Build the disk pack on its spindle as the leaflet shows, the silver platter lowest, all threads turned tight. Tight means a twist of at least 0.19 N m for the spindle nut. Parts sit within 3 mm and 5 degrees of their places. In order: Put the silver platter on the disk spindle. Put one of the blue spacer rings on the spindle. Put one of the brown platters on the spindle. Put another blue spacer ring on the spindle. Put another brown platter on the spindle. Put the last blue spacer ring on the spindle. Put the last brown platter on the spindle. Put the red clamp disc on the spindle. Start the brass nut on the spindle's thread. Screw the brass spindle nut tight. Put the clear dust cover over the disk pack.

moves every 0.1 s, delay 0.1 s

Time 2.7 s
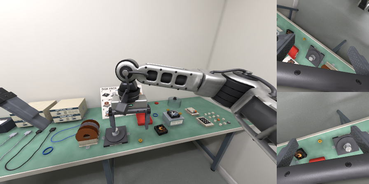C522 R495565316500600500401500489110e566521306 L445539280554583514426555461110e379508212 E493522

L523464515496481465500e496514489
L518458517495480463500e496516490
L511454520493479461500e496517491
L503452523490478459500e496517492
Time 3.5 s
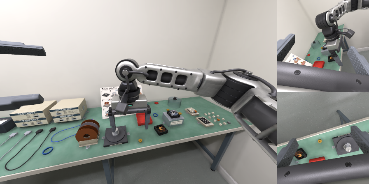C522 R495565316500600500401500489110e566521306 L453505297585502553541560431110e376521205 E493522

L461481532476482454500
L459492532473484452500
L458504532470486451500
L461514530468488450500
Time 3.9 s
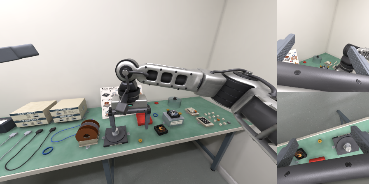C522 R495564316500600500401500489110e566521306 L438496310558475577578491438110e374529206 E493522

L466521527466490449500
L473526523466492448500e496509514
L479531519466493448500e496508516
L487534515466492448500e498506517
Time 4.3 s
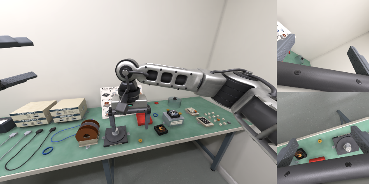C522 R495564316500600500401500489110e566521306 L424504322530487595548417473110e373534211 E493522

L494538510465491450500
L501540504465490454500
L505539497466489458500e500500519
Re500499499 L509538491466487462500e500492515
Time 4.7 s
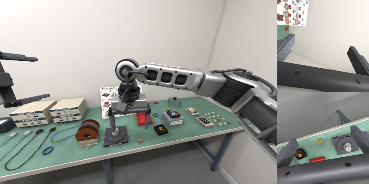C522 R495564316500600500401500489110e566521306 L421520326519520596479405524110e372536219 E493522

Re500499499 L511537485465485466500e501488514
L512538478462482468500e502486516
L513538470458478468500e502483516
L511531466460477475500e502481514
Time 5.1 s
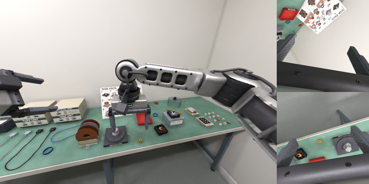C522 R495564316500600500401500489110e566520306 L424534322520552583436442551110e372534224 E493522

L507524466467480483500e503484510
L503518466471481488500e503486507
L501513465473481492500e503486506
L500508466475481495500e503486506
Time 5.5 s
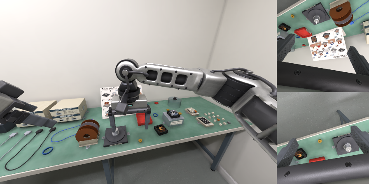C522 R495565316500600500401500489110e566520306 L428545307517583554410491543110e373527228 E493522

L499505467477482498500e503485504
L497503468480483500500e503486502
L496501470482484501500e503487500
L496499473484486502500e503488500
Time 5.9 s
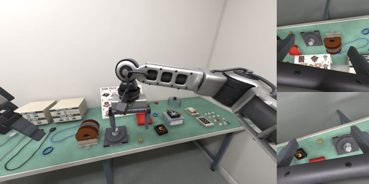C522 R495564316500600500401500489110e566520306 L427548293510596527402505518110e374521230 E493522

L495497476486487502500e503490500
L496497480489489502500e502492499
L496497483491491503500e502493499
L497497486493493503500e502494500
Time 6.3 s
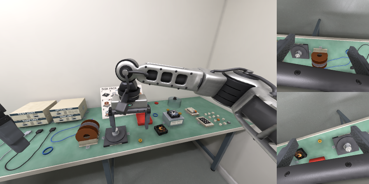C522 R495564316500600500401500489110e566520306 L425547282504600508400504497110e375517229 E493522

L498497490495495502500e501496500
L499498494497497501500e501497500
hold
L499500500499500500500
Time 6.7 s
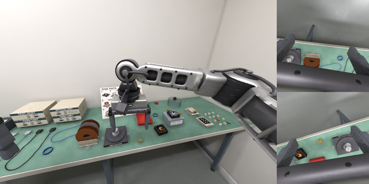C522 R495565316500600500401500489110e566520306 L424546278500600501401500489110e376515229 E493522

hold
hold
R503500500 L501501501500501500500
R516501502502500500500 L507506508500506500500
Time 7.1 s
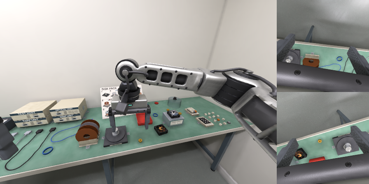C522 R495564316500600500401500489110e566520306 L424546278500600500401500489110e376515229 E493522

R531502505503500500500 L513512515500512500500
R545502508504500501500 L519516522500516500500
R552502508505500501500 L521518525501518500460
R555502508506500501500 L521519525501519500460
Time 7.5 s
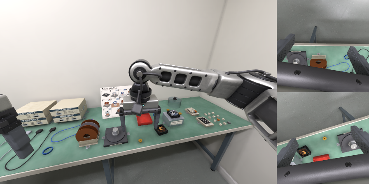C522 R507565318499600504401500489110e577522304 L428550283500600500400500504110e378512235 E493522

R555502507506500500500 L520519525500520500460
R555502507505500500500 L520519525500520500460e514491528
R555502507505500500500 L521518526501519500460e515492528
R555502506506500500500 L521518525501519500460e516495528
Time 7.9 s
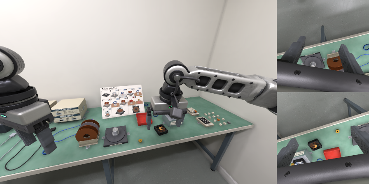C522 R530566321498599512401500489110e599525294 L437558294500600499405500532070e383508247 E493522

R554502505506500500500 L521519525500519499500
R554502504505500500500 L520519526500519499469
R555502504505500500500 L520519526501520500500
R555502504505500501500 L520519525501520500500
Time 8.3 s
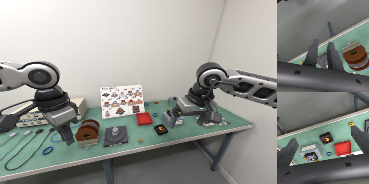C522 R553567323498598521401500488110e616530278 L446566305500600499418501557019e390507260 E493522

R552502503505500501500 L521519525500519500500
R542502503504501500500 L521518525500519500500
R529501502503501500500 L521519525501519500500e522507525
R515500501502500500500 L520519526501519500500e522508523
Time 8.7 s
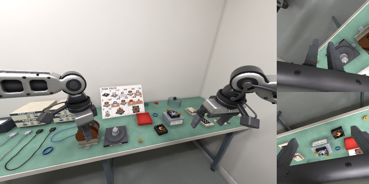C522 R575567324496596528401499489110e626534260 L455574316500600499438500579019e399510272 E493522

L520519525500519500500e523510522
L520519525500519499500e523513521
L520519526500519499500
L520519526501520500500
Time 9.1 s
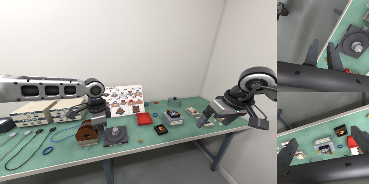C522 R579567324496595529401500489110e628535257 L464582326500600499463500593019e409514282 E493522

L521519525501520500500
L521518525501519500500
L520518525501519500500
L520519525500519500500
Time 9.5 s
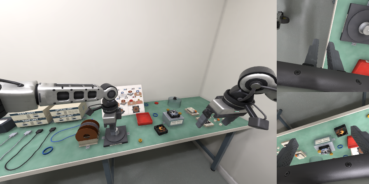C522 R579567324496596529401500489110e628535257 L473590337500600500491500600019e421522289 E493522

L519518523500518500500
L516514518501514500500
L510509513501510500500
L505504507
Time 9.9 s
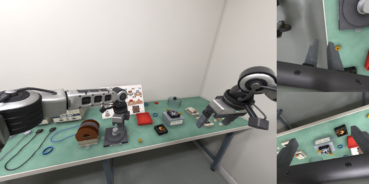C522 R579567324496596529401500489110e627535257 L481598346500600500516500599019e433530294 E493522

L501502502500502500500
L500500500
hold
B501500501
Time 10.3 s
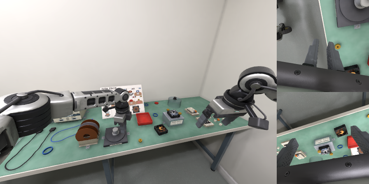C522 R579567324496596529401500489110e628535257 L482599348500600500521500598019e436531295 E493522

B507500509
B519500523
R499501502 B534501539
R498502504 Le500496499 B546502553
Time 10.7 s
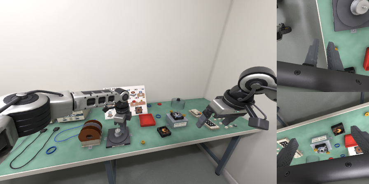C522 R579567324496595530401499489110e628535254 L482598349500600500521500598019e437531295 E493522

L498502502 B555503564
R498500501 B559504570
B560504571
B557504567
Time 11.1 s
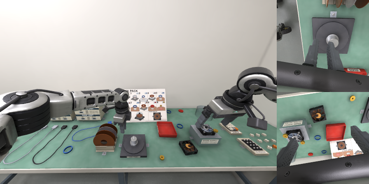C522 R578568324496596529401500489110e629535250 L482599348500600500521500598019e438530293 E493522

L500500499500499500500 B551503560
B542502549
B529501535
R502499498 B515501518
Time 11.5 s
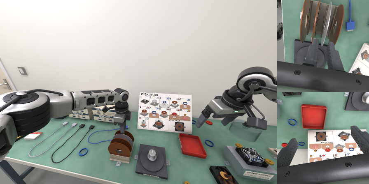C522 R578568324496596529401500489110e628535253 L482599348500600500520500598019e437530293 E493522

L502498498
R502499497 L502498498501501500500
hold
L500500501500500500500
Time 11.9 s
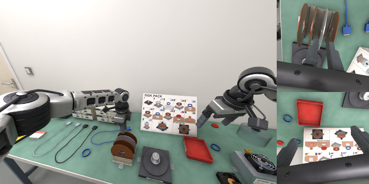C522 R579568324496596529401500489110e627535257 L482599348500600500521500598019e435530295 E493522

hold
L500500500
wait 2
L500500500 E501503
E506521
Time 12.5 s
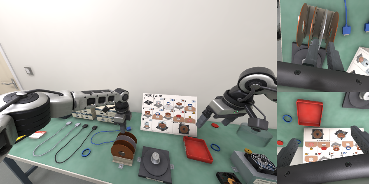C522 R579568324496596529401500489110e628535257 L482599348500600500520500598019e436530295 E493522

E515550
E522577
E525586
E521571
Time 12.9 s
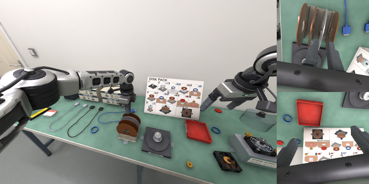C534 R584563321498596530400500495110e629530251 L490594351500600500526500597019e440525300 E497534

hold
hold
hold
hold
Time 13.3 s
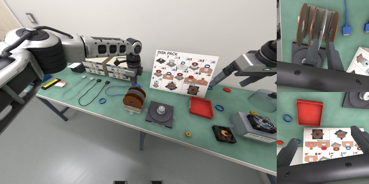C545 R590558318500596530400500500110e630525246 L497589353500600500532500595019e444521305 E500545

hold
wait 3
Le497511501
Le494521501
Le495523501
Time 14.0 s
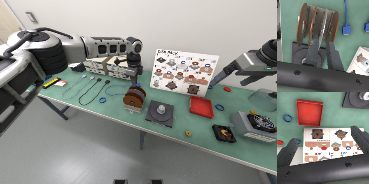C546 R590558318500596530400500500110e630525246 L497589353500600500532500595019e444522306 E500546

Re501501500 Le497522500
Le498523499
Le499522498
Le501521498
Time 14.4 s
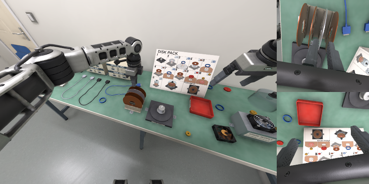C546 R590558318500596530400500500110e630526246 L497589353500600500532500595019e442532306 E500546

Le504521498
hold
hold
hold
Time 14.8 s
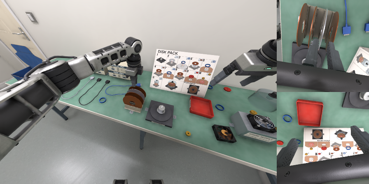C546 R590558318500596530400500500110e630526246 L497589353500600500532500595019e443540305 E500546

L502511499
L504521498
L503524498
L502520499
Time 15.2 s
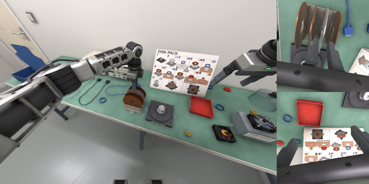C546 R590558318500596530400500500110e631526246 L498595353500600500532500595019e444542305 E500546

L501518499
L501515500
L500509500
hold
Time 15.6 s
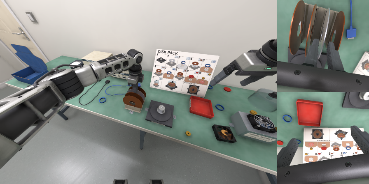C546 R590558318500596530400500500110e631526246 L498602353500600500532500595019e445546304 E500546

hold
L500499500500500500482
hold
hold
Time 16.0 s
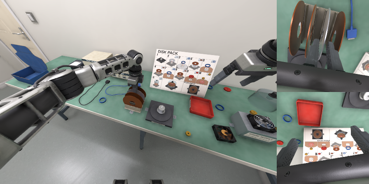C546 R590558318500596530400500500110e630526246 L498602353500600500532500595003e445546304 E500546

hold
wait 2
L500486500
L500472500
L501464500
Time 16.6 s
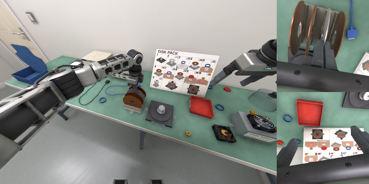C546 R590558318500596530400500500110e631526246 L498600352500600500532500595001e445545304 E500546

L506464499
L519468494
L533473489
L542478485501501499500
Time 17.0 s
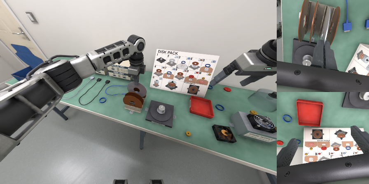C546 R590558318500596530400500500110e631526246 L502586351500600500532500595001e447539305 E500546

L546482483503501499500
L543491483509500497500
L537500484515500495500
L527508486517500494500e492508500
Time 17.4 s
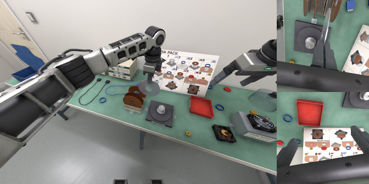C546 R590558318500596530400500500110e630526246 L520578345502600506532493594001e457536305 E500546

L519511488517500494500
L515512489517500494500
L513512489518500494500
L511513490518500494500
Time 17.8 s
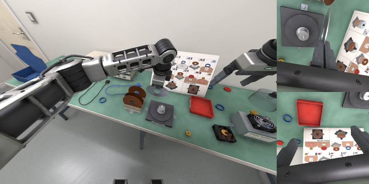C546 R590558318500596530400500500110e630526246 L529582339510594531531467589001e454539305 E500546

L510512491517500494500
L509512491517500494500
L509512491517500494500
L508513490517500494500
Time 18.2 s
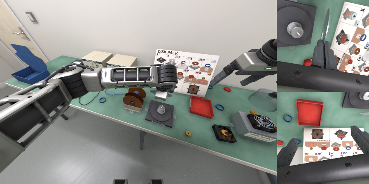C546 R590558318500596530400500500110e630526246 L534587335518582555526442577001e451545304 E500546

L506512491518500494500
L504512491518500494500
L503511491517500494500
L503510492515500495500
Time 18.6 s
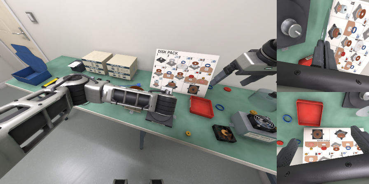C546 R590558318500596530400500500110e630526246 L536593331525563574520422560001e452551302 E500546

L501508494513500496500
L500509495512500496500
L499511493514500496500e505512494
L498513490516500495500e507515492
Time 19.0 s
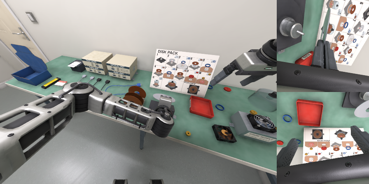C546 R590558318500596530400500500110e630526246 L537597328529545585514411543001e453557300 E500546

L498514488517500494500e508518490
L497515486516500495500
L497514486515500495500
L497512488511500496500
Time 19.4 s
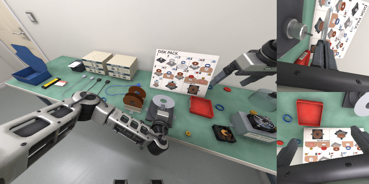C546 R590558318500596530400500500110e631526246 L536603323531522593507402520001e456565296 E500546

L497513491507500498500e501517489
L499516495504500499500e498518488
L499517498e498515489
L500511500
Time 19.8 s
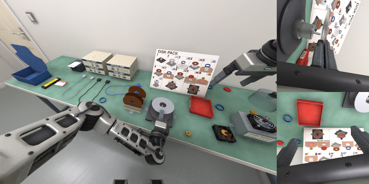C546 R590558318500596530400500500110e631526246 L535609319532509594503400508001e457572291 E500546

hold
hold
L500500500
hold
L499502500
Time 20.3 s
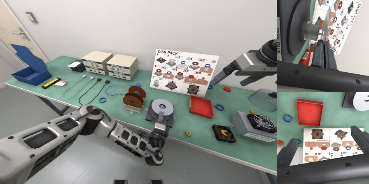C546 R590558318500596530400500500110e631526246 L535612319532509594503400508001e457574289 E500546

L499504499
L499506499
L500506499
L501506500
